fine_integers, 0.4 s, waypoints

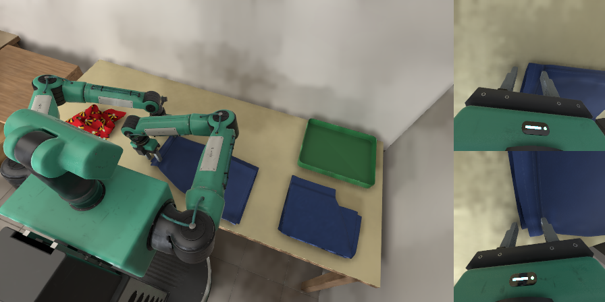R 401 123 27, 0 -23 -97, 1 -97 23, 50. L 549 124 26, 1 -22 -98, 0 -98 22, 50. Base. Camera -57 -361 1006, 53 16 -84, 34 -94 4
40098,12281,2657,29107,130,-87,5024,54931,12377,2612,29206,-35,114,5045,0,0,0

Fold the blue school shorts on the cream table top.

40079,12261,2368,29091,118,23,5024,54937,12351,2320,29181,-36,87,5045,10,16,3
